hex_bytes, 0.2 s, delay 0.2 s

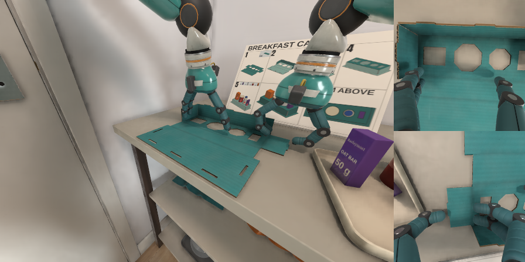R 201 153 280, -8 99 8, -77 -11 63, 45, tips 0 -32 129, 12 30 130, -12 30 130. L 24 135 376, 13 97 22, 77 4 -64, 126, tips 0 76 145, 12 -74 146, -12 -74 147. Base. Head 34 25. Camera 174, 0 43 90, 100 0 0

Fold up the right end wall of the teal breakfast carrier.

800800800800800800A3A8008008008008008008008008007E181086F800800800000800800800800800800800800800800800800800800
